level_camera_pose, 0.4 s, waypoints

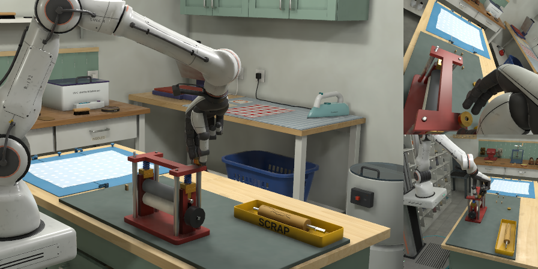R -1 417 1661, 2 100 1, -27 -1 96, 37, tips 21 37 177, 33 95 178, 9 96 178, -14 57 94, -30 55 85. Base. Camera 660, 0 21 98, 100 -1 0
R500604665502600501473499596037t500500500i500500500m500500500r500500500l500500500 B500500500

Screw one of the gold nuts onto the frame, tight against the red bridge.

R500605666500600501419500558037t500501500m500500501
